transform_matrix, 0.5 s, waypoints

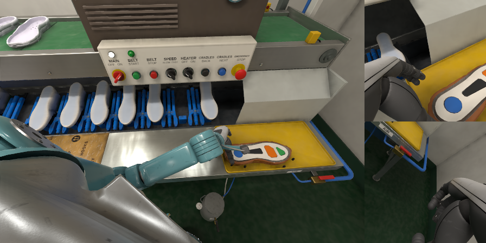R 409 -512 110, 6 -14 -99, 95 32 1, 30, tips 16 16 107, 16 78 107, 6 43 74. L 482 76 88, 26 -43 -87, -85 -52 1, 96, tips 15 11 123, 21 -106 124, 4 -106 125. Base. Head 36 50. Camera 137 45 588, 52 38 -77, 59 -81 0
right matrix: -0.315 0.947 0.056 0.409 0.937 0.320 -0.140 -0.512 -0.151 0.008 -0.989 0.110; gripper: 0.030; thumb: 0.016 0.016 0.107; index: 0.016 0.078 0.107; middle: 0.006 0.043 0.074
left matrix: 0.457 -0.852 0.257 0.482 -0.736 -0.524 -0.428 0.076 0.499 0.006 -0.867 0.088; gripper: 0.096; thumb: 0.015 0.011 0.123; index: 0.021 -0.106 0.124; middle: 0.004 -0.106 0.125
base: 0.000 0.000 0.000
head: 0.630 0.872

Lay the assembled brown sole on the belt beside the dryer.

right matrix: -0.316 0.947 0.056 0.409 0.937 0.320 -0.139 -0.512 -0.150 0.009 -0.989 0.110; middle: 0.006 0.044 0.073
left matrix: 0.577 -0.747 0.330 0.554 -0.648 -0.665 -0.371 -0.001 0.497 0.000 -0.868 0.068; thumb: 0.015 0.011 0.124
head: 0.627 0.872
